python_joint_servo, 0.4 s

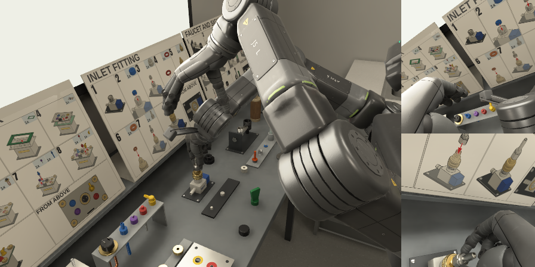R joints 125 8 -112 80 -91 99 -61, 556 -72 98, 0 -1 -100, 56 -83 0, 4, tips 12 34 124, 19 61 124, 6 45 72, -9 40 65, -21 40 58. L joints 139 20 -85 75 94 -98 56, 500 67 350, 0 0 -100, -100 0 0, 96, tips 15 12 123, 21 -106 124, 4 -106 125, -13 -107 122, -28 -104 102. Torso joints 220. Base. Camera 340 647 638, 23 -83 -51, -97 -23 -6
right.servo_j([2.188, 0.146, -1.955, 1.391, -1.583, 1.725, -1.058])
right.gripper.move(0.004)
right.move_thumb(0.012, 0.034, 0.124)
right.move_index(0.019, 0.061, 0.124)
right.move_middle(0.006, 0.045, 0.072)
right.move_ring(-0.009, 0.040, 0.065)
right.move_little(-0.021, 0.040, 0.058)
left.servo_j([2.431, 0.353, -1.485, 1.315, 1.634, -1.713, 0.972])
left.gripper.move(0.096)
left.move_thumb(0.015, 0.012, 0.123)
left.move_index(0.021, -0.106, 0.124)
left.move_middle(0.004, -0.106, 0.125)
left.move_ring(-0.013, -0.107, 0.122)
left.move_little(-0.028, -0.104, 0.102)
torso.move(0.220)
base.move(0.000, 0.000, 0.000)

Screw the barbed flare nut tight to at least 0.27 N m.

right.servo_j([2.186, 0.145, -1.955, 1.391, -1.583, 1.724, -1.057])
right.gripper.move(0.012)
right.move_thumb(0.017, 0.029, 0.124)
right.move_index(0.014, 0.069, 0.124)
right.move_ring(-0.009, 0.040, 0.064)
